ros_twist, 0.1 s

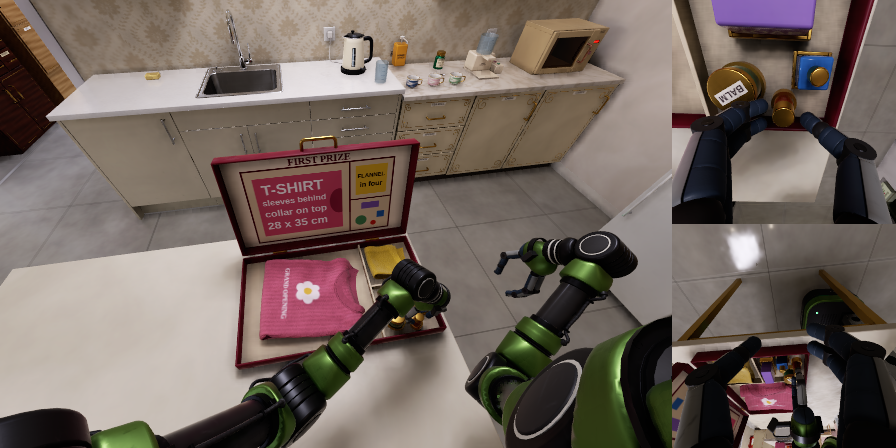R 428 -522 157, -2 26 -97, -100 -7 0, 50, tips 0 -34 146, 12 33 147, -12 34 147. L 387 -282 70, 0 0 -100, 1 -100 0, 35, tips 0 27 145, 12 -26 147, -12 -26 147. Base. Head -6 49. Camera 111 -11 819, 65 -6 -75, -10 -100 0

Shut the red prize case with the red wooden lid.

right_twist: {linear: {x: 0.000, y: 0.000, z: 0.000}, angular: {x: 0.00, y: 0.00, z: 0.00}}
right_gripper: {position: 0.050}
right_thumb: {thumb_x: 0.000, thumb_y: 0.000, thumb_z: 0.000}
right_index: {index_x: 0.000, index_y: 0.000, index_z: 0.000}
right_middle: {middle_x: 0.000, middle_y: 0.000, middle_z: 0.000}
left_twist: {linear: {x: 0.007, y: 0.020, z: 0.106}, angular: {x: 0.00, y: 0.00, z: 0.00}}
left_gripper: {position: 0.036}
left_thumb: {thumb_x: 0.000, thumb_y: 0.000, thumb_z: 0.000}
left_index: {index_x: 0.000, index_y: 0.000, index_z: 0.000}
left_middle: {middle_x: 0.000, middle_y: 0.000, middle_z: 0.000}
cmd_vel: {linear: {x: 0.000, y: 0.000}, angular: {z: 0.00}}
head: {pan: 0.00, tilt: 0.00}
